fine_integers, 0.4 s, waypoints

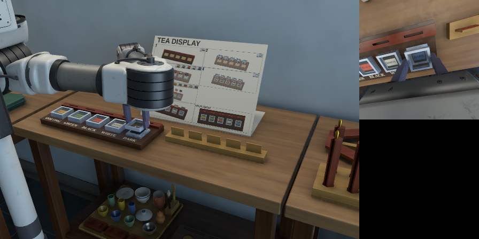R 570 -67 863, 0 0 -100, 14 -99 0, 57. Base. Camera -128 -781 1377, 70 54 -46, 59 -80 -4
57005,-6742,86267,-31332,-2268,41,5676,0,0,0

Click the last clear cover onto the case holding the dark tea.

57032,-6714,85801,-31306,-2280,5,4477,-11,5,1
